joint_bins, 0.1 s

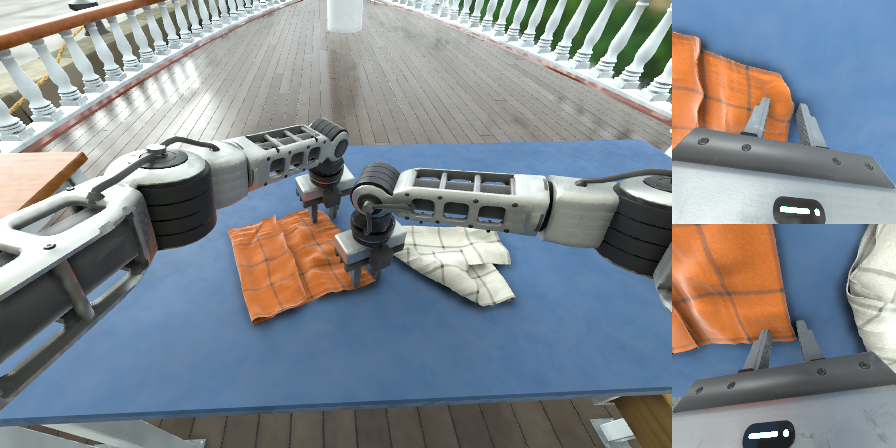R joints 75 20 -94 88 -104 80 43, 440 -43 814, 0 0 -100, 47 -88 0, 35. L joints 78 -4 -97 30 81 -73 -115, 604 49 814, 13 7 -99, 47 -88 0, 37. Torso joints 397. Base. Head 2 45. Camera 121 3 1273, 71 3 -71, 4 -100 0

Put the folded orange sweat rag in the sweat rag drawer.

128 128 128 128 128 128 128 77 128 128 128 128 128 128 128 73 128 128 128 128 128 128
